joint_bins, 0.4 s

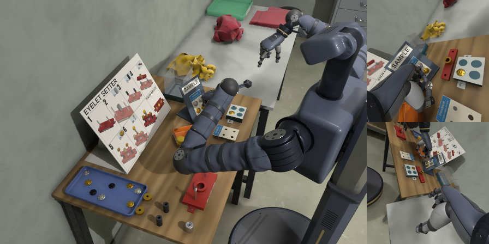R joints 44 82 -29 104 114 -79 -45, 442 -376 152, 0 0 -100, 43 90 0, 57, tips 15 -3 125, 15 96 125, 6 43 74, -10 40 66, -22 39 59. L joints 58 22 -60 122 37 -99 54, 465 2 79, 0 0 -100, -93 37 0, 9, tips 17 -29 107, 18 -64 108, 6 -44 67, -10 -42 60, -22 -40 54. Torso joints 611. Base. Camera -163 919 1004, 49 -56 -67, -75 -66 0

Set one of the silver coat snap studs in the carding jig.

127 128 128 128 128 129 127 153 128 128 128 128 128 128 128 128 128 128 128 128 128 128 128 129 82 102 93 105 134 137 15 128 128 128 128 129 128 128 128 128 128 128 129 128 128 128 129 128 128 128
